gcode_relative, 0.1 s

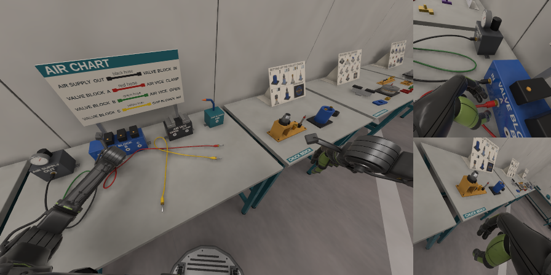R 407 -377 203, 1 0 -100, 86 -51 1, 28, tips 15 25 124, 24 68 125, 6 68 125, -10 40 66, -21 39 60. L 512 502 54, 73 16 -67, 47 -83 30, 24, tips 15 -27 124, 24 -66 125, 6 -66 125, -10 -41 66, -21 -39 60. Base. Camera 104 4 630, 71 4 -70, 5 -100 0

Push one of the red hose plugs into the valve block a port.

T1 G91 G1 X0.0 Y0.0 Z0.0 A0.0 B0.0 C0.0 S28.1
T2 G91 G1 X-1.2 Y-0.1 Z-1.0 A0.0 B0.5 C0.0 S23.6
